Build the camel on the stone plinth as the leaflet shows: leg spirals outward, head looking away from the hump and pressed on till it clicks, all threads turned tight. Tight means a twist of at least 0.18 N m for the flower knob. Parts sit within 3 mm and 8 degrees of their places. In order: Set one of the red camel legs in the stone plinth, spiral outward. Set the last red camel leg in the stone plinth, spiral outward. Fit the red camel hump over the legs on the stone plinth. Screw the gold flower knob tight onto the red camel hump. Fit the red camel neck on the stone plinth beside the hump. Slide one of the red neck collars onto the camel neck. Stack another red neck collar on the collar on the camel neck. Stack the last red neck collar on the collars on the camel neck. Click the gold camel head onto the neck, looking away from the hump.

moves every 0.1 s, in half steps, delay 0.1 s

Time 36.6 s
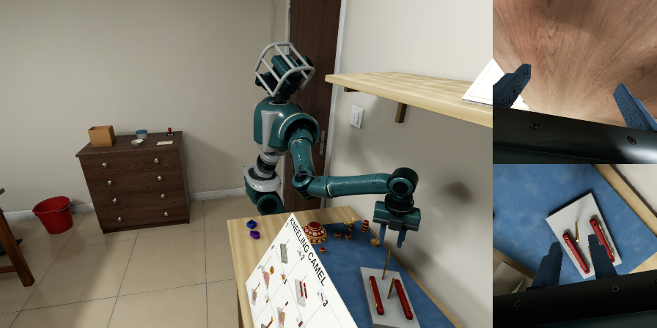C525 R603642415507599508585498448044e547617456 L564585705577555532537502407110e580531646

R446508610515536494500e405542537
R442516609516536492500e408548549
R439524602516534490500e400544561
R436530597517534485500e398544577
R429538589518532481500
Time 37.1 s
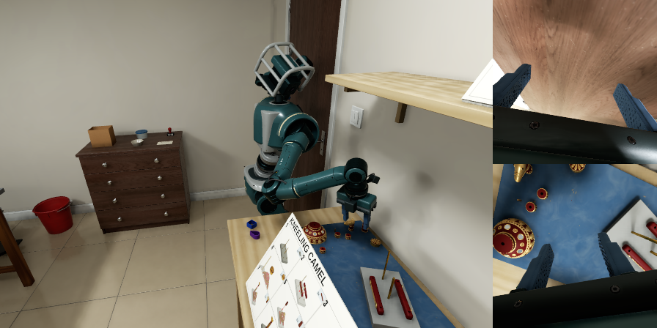C525 R588646443521597514563498422060e520628471 L564585705577555532537502407110e580531646

R428546581516530480500e411554616
R428550575516528480500e412538627
R427548570516526480500e429534635
R436542559513524480500
R449536549511518483500
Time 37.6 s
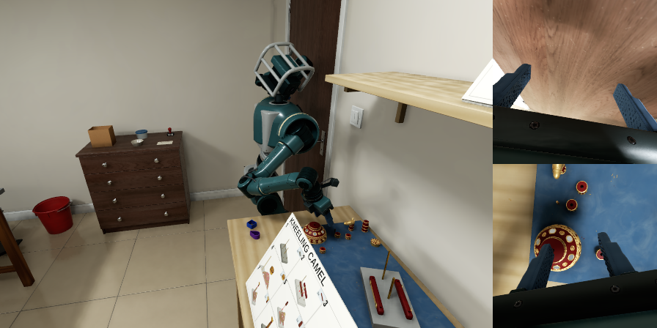C525 R568658462543589517540498409060e501640505 L564585705577555532537502407110e580531646

R461526536509512489500
R474516523506508492500
R487510513504506495500
hold
hold
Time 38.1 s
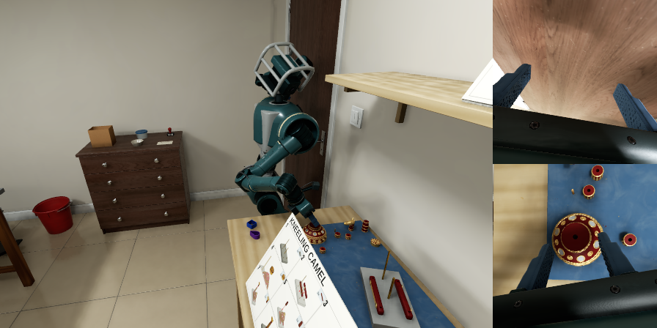C525 R562662468550585518533500406060e499642518 L564585705577555532537502407110e580531646

hold
hold
R513516506
R527530508
R523536506
